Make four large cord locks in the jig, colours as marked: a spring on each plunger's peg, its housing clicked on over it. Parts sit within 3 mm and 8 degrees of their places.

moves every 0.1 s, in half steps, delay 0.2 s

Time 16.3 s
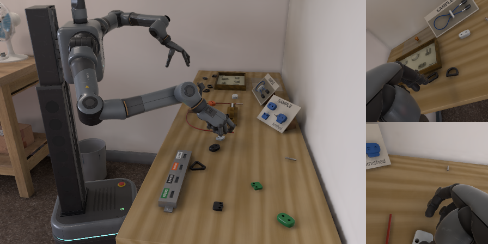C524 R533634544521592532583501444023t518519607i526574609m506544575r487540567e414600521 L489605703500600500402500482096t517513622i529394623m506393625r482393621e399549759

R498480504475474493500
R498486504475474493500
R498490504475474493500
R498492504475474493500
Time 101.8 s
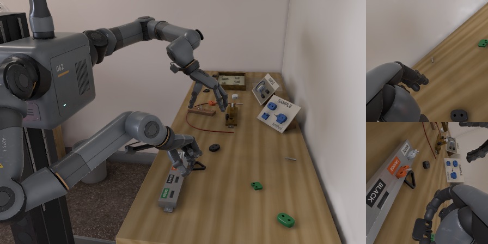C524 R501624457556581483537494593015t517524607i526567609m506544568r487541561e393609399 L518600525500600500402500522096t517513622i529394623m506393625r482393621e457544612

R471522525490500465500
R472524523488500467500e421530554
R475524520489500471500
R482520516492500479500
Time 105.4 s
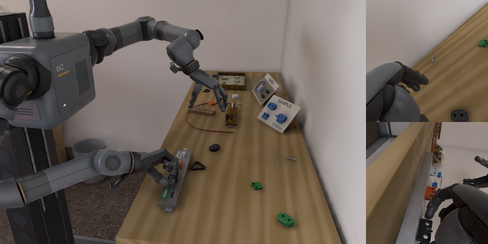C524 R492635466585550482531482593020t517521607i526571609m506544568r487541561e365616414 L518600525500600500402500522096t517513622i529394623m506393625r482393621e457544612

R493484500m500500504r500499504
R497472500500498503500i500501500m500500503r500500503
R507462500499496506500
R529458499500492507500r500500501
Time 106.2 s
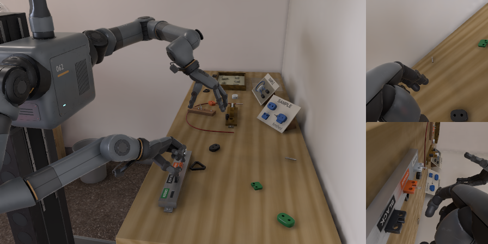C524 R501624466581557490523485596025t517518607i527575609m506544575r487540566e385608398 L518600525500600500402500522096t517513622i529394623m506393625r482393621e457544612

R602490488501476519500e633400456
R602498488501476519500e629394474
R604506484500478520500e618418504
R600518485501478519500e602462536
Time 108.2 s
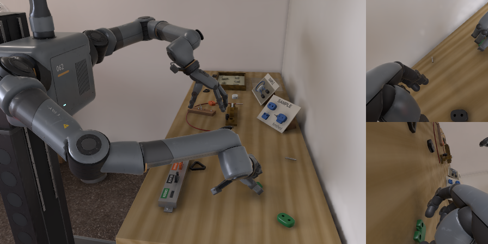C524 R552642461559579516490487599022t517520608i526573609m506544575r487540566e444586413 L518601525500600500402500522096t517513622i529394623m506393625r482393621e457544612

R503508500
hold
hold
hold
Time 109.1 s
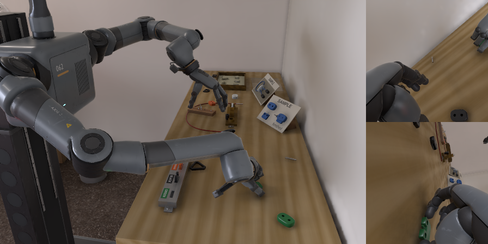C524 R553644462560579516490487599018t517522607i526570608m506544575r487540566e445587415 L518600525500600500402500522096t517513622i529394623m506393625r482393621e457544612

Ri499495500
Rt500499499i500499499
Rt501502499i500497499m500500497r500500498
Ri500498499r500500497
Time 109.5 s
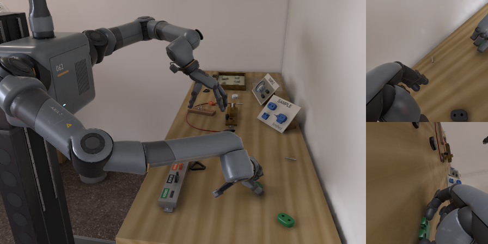C524 R553643462560579516490487599016t517523608i526567609m506544575r487540566e445587415 L518600525500600500402500522096t517513622i529394623m506393625r482393621e457544612

Rt501504499i500496499m500500497
Rm500500497r500500497
Ri500495499m500500497r500500497
Rt501502500m500500497
R499500498m500500497r500500497
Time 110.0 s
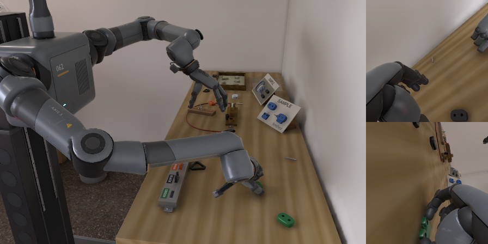C524 R553644462560579516490487599015t517524607i526568608m506544570r487540563e445587415 L518600525500600500402500522096t517513622i529394623m506393625r482393621e457544612

R498492497500500503500
R495474496499502506500i500496499m500500497r500501498
R488454497498502511500t500501499i500498499m500500499
R474442494497504517500m500500501r500501501e494466460
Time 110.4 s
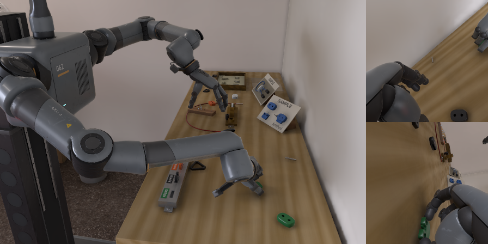C524 R553642461558580516491487599015t517524608i526567609m506544567r487540559e445586413 L518601525500600500402500522096t517513622i529394623m506393625r482393621e457544612

R463436492496504525500m500500502e495458459
R455440493496506532500i500497499m500500502r500500502e494458465
R454448491497506534500e497460472
R451460490496506535500
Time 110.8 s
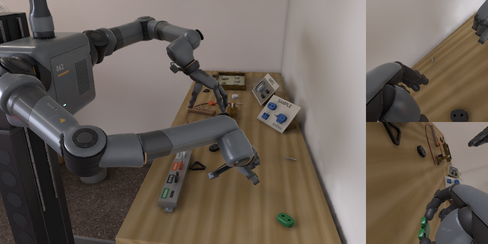C524 R546630460546588512496489599015t517524607i526568609m506544567r487541560e443577405 L518600525500600500402500522096t517513622i529394623m506393625r482393621e457544612

R451470490496506535500i500496499
R451480490497506537500t500502500i499495499m500500499r500500499
R453486489497506537500t500503499m500500498r500501498
R453492489496506535500
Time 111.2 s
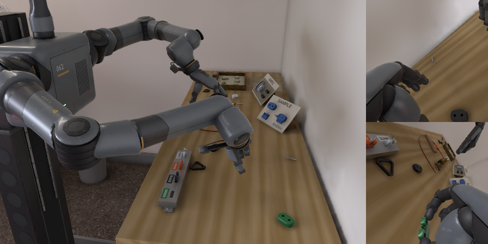C524 R535622458523597507504492600015t517524607i526567609m506544568r487541561e443571401 L518600525500600500402500522096t517513622i529394623m506393625r482393621e457544612

R453494489494506536500
R453496489494506536500t501502499i500496498
R453500489496508535500m500500501r500500501
R453502489496508535500i500497498r500499501
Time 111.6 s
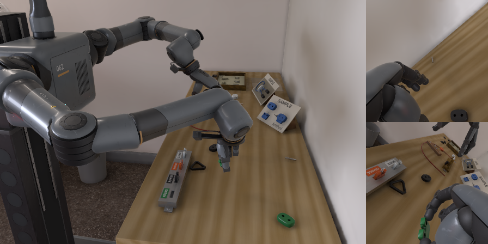C524 R523621455496600503510497599014t517524608i526567610m506544566r487542559e443568400 L518600525500600500402500522096t517513622i529394623m506393625r482393621e457544612

R453504489497506537500i500497499m500500502
R453504489497506537500t500501499r500499501e502492499
R453508489496506535500
R452512488496506535500
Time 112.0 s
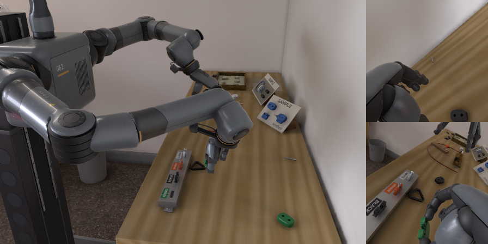C524 R512621453469595501516504599014t517525608i526567609m506544568r487541560e442567399 L518600525500600500402500522096t517513622i529394623m506393625r482393621e457544612

R452518488496506535500
R452524488496508535500
R453532489494508536500
R455538488496506535500
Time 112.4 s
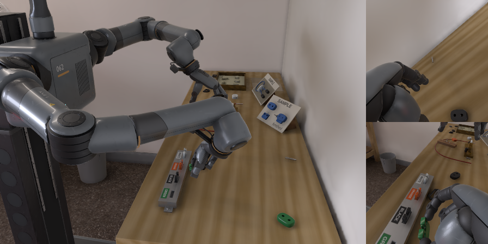C524 R500624450446584500519512598014t517524607i526567609m506544568r487541561e441569398 L518600525500600500402500522096t517513622i529394623m506393625r482393621e457544612

R459538490497504530500
R465532493497504524500
R477526495497504517500
R488516497497502510500
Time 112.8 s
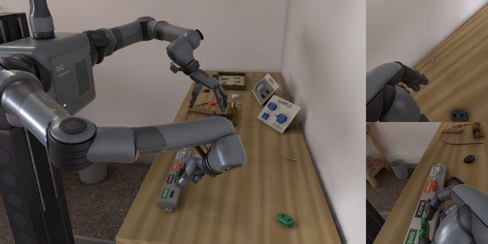C524 R490631448427568501519520596014t517524607i526567609m506544568r487541561e441573399 L518601525500600500402500522096t517513622i529394623m506393625r482393621e457544612

R494506499
hold
hold
hold
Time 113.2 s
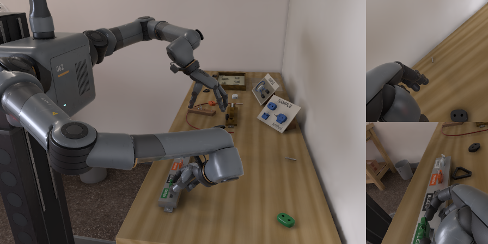C524 R487634447423564501519522596014t517524607i526567609m506544568r487541561e440574400 L518601525500600500402500522096t517513622i529394623m506393625r482393621e457544612

R500504497504506499500
R502506496507512500500
R502508496507516500500e486500488
R502510496506516498500
R500512497504510499500
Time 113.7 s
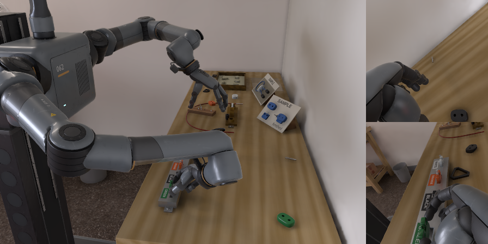C524 R488635447423564507525519595014t517524607i526567609m506544568r487541561e439575398 L518601525500600500402500522096t517513622i529394623m506393625r482393621e457544612

R500512497
R500510500
R500508500
R500506500
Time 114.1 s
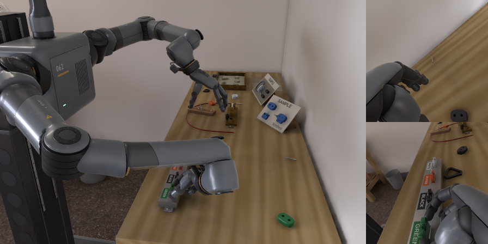C524 R488637446424564514531517594014t517524607i526567609m506544568r487541561e437576398 L518601525500600500402500522096t517513622i529394623m506393625r482393621e457544612

R500506500
hold
hold
hold
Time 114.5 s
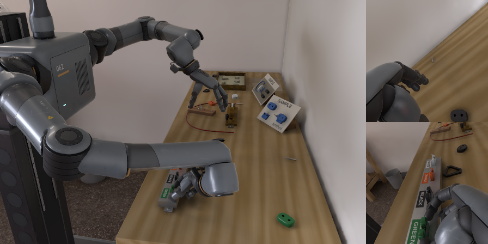C524 R488639446424564514531517594014t517525607i526567609m506544568r487541561e438577398 L518600525500600500402500522096t517513622i529394623m506393625r482393621e457544612

Lm500501500
Lm500515500r501508501
Lm500547486r503537497
Li500501500m500555466r505562472
Lm500542454r504555453
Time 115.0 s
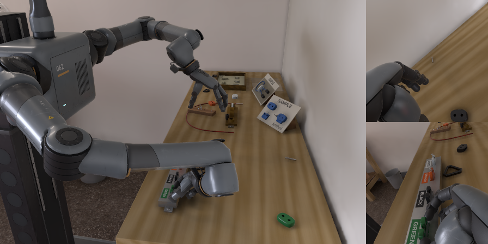C524 R488639446424564513531517594014t517525607i526567609m506544568r487541561e438577398 L518600525500600500402500522096t517513622i529394623m506403625r483398622e457544612

Lm500518465r501528452
hold
Lm500502494r500500490
Lr500499496
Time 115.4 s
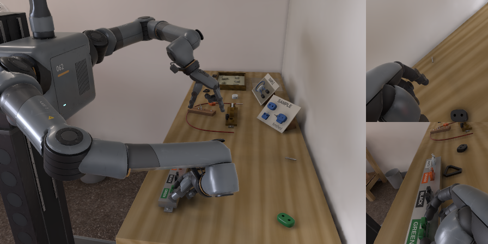C524 R488639446424564513531517594014t517525607i526567609m506544568r487541561e438577398 L518600525500600500402500522071t517513622i529395624m506455578r487460573e457544612

Ri500498499 Lt500495502i499510502
Rt499500500i500499500 Lt500489502i498516500r500500499
Rt500499500i500501500 Li499515498
Rt500498500i500502500 Lt500490500i499511492
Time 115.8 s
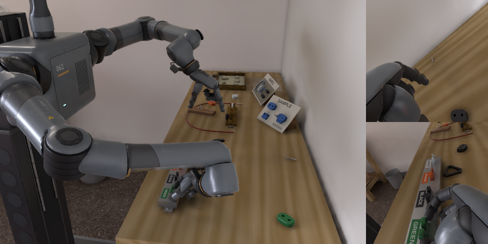C524 R488639446424564513531517594015t517525607i526568609m506544568r487541561e438577398 L518600525500600500402500522065t517510623i528401625m506457575r487459567e457544612

Rt500497500i500502500 Lt500491496i499511486
Rt500497500i500503500 Lt500489491i499511488
Lt500488485i499510492
Rm500500501r500500501 Lt500489487i499510497
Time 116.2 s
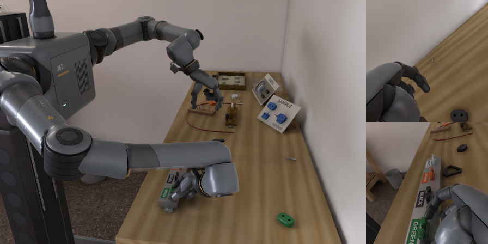C524 R488639446424564513531517594018t517522607i526570610m506544568r487541561e438577398 L518601525500600500402500522041t517496622i527420614m506457575r487460567e457544612

Rm500500504r500499503 Lt500490492i499510499
Rt501500500i500500499m500500505r500499504 Lt500490497i499510500
Rm500500504r500500504 Lt500489499i500505500
Rm500500503r500500503 Lt500490500i500504500
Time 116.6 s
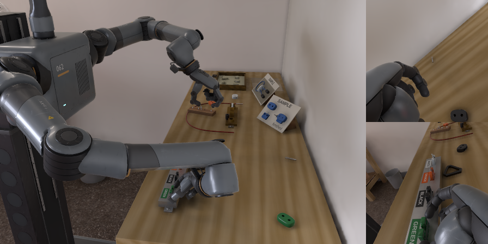C524 R488639446424564513531517594021t517521607i526572610m506544571r487540562e438577398 L518600525500600500402500522021t517482608i526433609m506457575r487460567e457544612

Lt500493500
Rr500500501 Lt500500499i499506498m500500499r500500499
Lt500504500i500501500m500499500r500500499
Lt500499500r500499500
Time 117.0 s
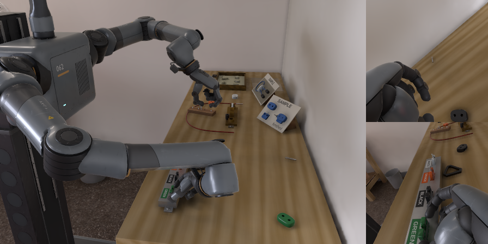C524 R488639446424564513531517594020t517521607i526572609m506544574r487540566e438577398 L518600525500600500402500522007t517471608i525438609m506457575r487460567e457544612

Lm500500501r500500501
hold
R500496500t500498500i500502500 L500502507t501493497i499508496m500500498r500500498
R504488499 L498506521502496499500t500499500i500499500m500500499r500500499
